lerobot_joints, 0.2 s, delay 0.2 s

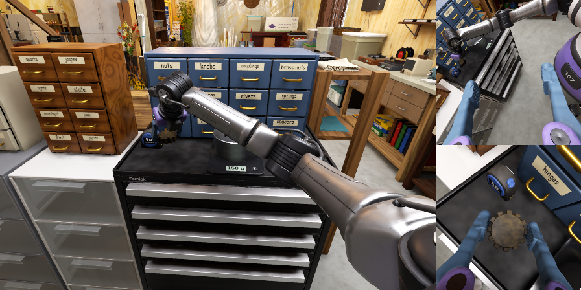R joints 70 37 -48 70 -136 81 32, 716 -374 1049, 57 -12 -81, -21 -98 0, 59. L joints 82 25 -32 106 -69 89 -15, 380 40 1309, -7 -82 -57, -98 16 -11, 100. Torso joints 253. Camera 108 -60 1370, 66 -58 -48, -66 -75 0
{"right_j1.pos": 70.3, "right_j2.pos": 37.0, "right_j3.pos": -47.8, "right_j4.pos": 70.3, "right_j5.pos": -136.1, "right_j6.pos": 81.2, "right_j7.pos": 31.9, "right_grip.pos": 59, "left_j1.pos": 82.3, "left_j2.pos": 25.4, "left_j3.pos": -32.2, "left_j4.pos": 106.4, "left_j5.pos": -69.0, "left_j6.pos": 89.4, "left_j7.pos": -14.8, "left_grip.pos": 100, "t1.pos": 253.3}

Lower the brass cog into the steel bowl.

{"right_j1.pos": 70.5, "right_j2.pos": 37.4, "right_j3.pos": -47.6, "right_j4.pos": 70.5, "right_j5.pos": -135.8, "right_j6.pos": 81.6, "right_j7.pos": 31.7, "right_grip.pos": 45, "left_j1.pos": 82.3, "left_j2.pos": 25.4, "left_j3.pos": -32.3, "left_j4.pos": 106.4, "left_j5.pos": -69.0, "left_j6.pos": 89.3, "left_j7.pos": -14.8, "left_grip.pos": 100, "t1.pos": 253.4}
